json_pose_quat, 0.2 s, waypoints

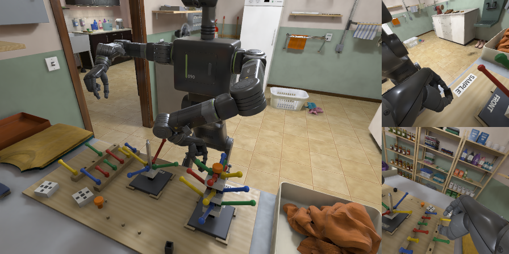R 356 -330 311, 24 35 -91, 97 0 26, 14, tips 15 26 125, 15 68 125, 6 43 74, -10 40 66, -22 39 60. L 352 131 107, 16 39 -91, 93 -38 -1, 5, tips 15 -32 124, 15 -61 125, 7 -43 64, -10 -40 58, -21 -38 54. Base. Camera 957 341 644, -79 -34 -50, -41 91 2
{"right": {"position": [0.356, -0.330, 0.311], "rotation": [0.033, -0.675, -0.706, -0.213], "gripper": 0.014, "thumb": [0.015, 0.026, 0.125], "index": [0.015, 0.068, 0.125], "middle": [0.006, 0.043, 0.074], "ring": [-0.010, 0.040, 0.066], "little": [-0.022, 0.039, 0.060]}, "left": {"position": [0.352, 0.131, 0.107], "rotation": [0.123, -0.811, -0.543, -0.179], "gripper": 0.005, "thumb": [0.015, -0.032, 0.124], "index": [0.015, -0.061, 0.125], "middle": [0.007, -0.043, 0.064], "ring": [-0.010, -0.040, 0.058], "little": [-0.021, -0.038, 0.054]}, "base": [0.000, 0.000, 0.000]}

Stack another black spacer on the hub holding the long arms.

{"right": {"rotation": [0.031, -0.678, -0.705, -0.207], "gripper": 0.015, "index": [0.015, 0.067, 0.125], "little": [-0.021, 0.039, 0.060]}, "left": {"position": [0.383, 0.071, 0.176], "rotation": [0.174, -0.598, -0.771, -0.131], "gripper": 0.000, "thumb": [0.019, -0.068, 0.106], "index": [0.023, -0.026, 0.106], "ring": [-0.009, -0.040, 0.059], "little": [-0.020, -0.038, 0.055]}, "base": [-0.001, -0.001, 0.000]}
